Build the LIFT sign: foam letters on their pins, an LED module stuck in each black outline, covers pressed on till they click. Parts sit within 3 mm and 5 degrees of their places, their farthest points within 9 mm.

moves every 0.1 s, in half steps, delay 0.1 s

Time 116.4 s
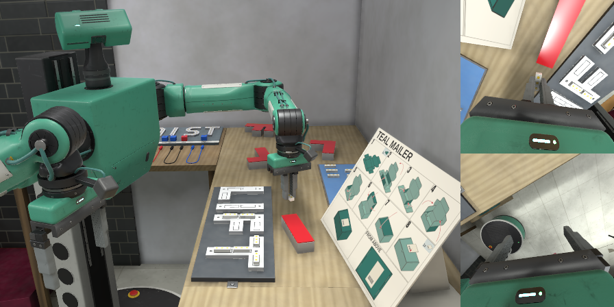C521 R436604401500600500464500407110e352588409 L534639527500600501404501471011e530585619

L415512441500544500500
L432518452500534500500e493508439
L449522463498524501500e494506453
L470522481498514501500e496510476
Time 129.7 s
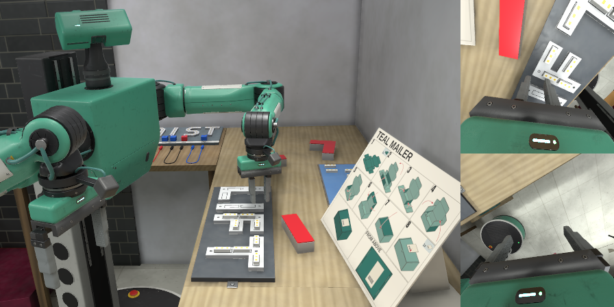C521 R436604401500600500464500407110e352588409 L518639526500600500403500476028e529586617

L582500564500462500500e498502565
L585500565500462500500e495502557
L585500565500462500500
L585500565500462500500
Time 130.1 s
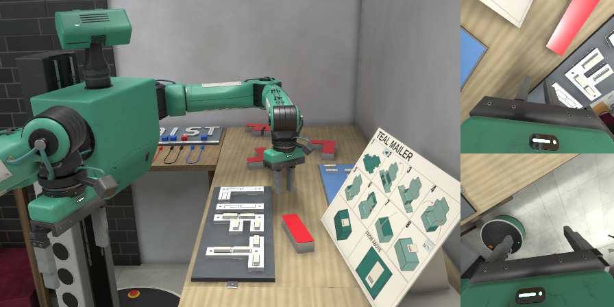C521 R436604401500600500464500407110e352588409 L536639540500600500414499449028e529586631

L584498563501462497500
L584500563501462497500
L584500563500464500500
L585498565500464500500e495498527
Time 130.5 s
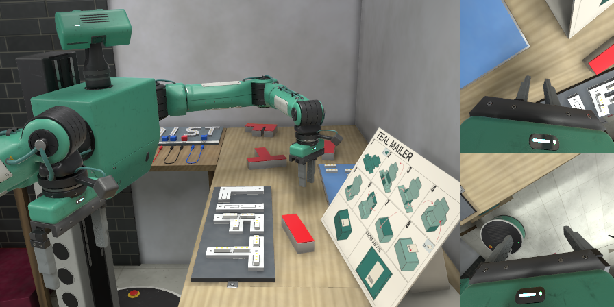C521 R436604401500600500464500407110e352589409 L555639553500600500431500427028e527587641

L584498563499462498500e493494522
L584498563499462498500e495496517
L582500564500462500500e497500510
L585500565500462500500
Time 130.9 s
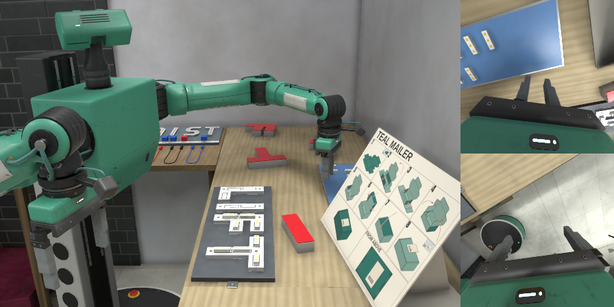C521 R436604401500600500464500407110e352589409 L573639567500600500454500411028e526586646

L585504565499462498500
L580510563499464498500
L573518557502466499500
L559526545502474499500
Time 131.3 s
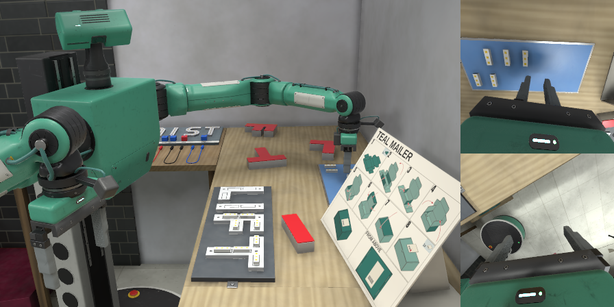C521 R436604401500600500464500407110e352589409 L591641580500600499480499402028e526587647

L541532532499484498500
L521528516499494498500
L504520505
L498510501
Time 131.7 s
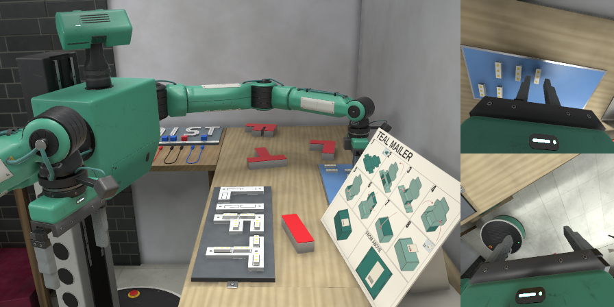C521 R436604401500600500464500407110e352589409 L599647585500600500490500400028e527590644

L499504503e504496492
hold
L498498501
hold
